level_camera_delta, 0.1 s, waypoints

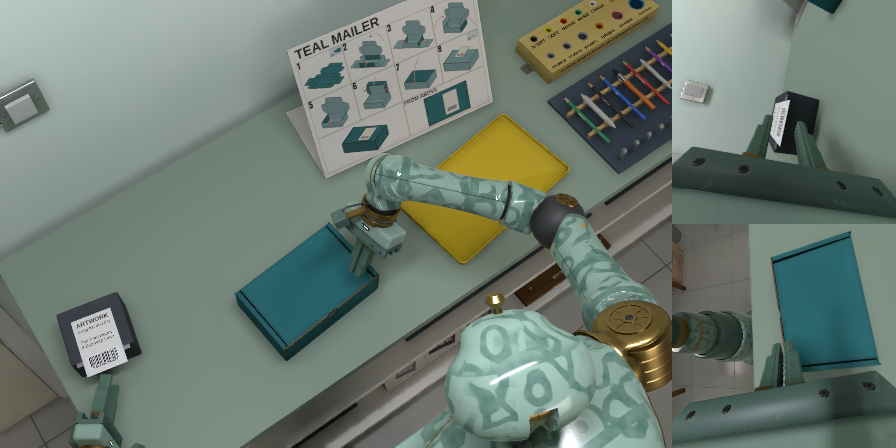R 31 1430 646, -27 87 -41, -68 12 72, 5. L -415 1484 437, 3 16 99, 8 98 -17, 32. Base. Camera 1570, -1 89 46, 100 1 0

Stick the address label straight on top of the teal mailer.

R500501499500500500503 L500500500500500500500 B499500500
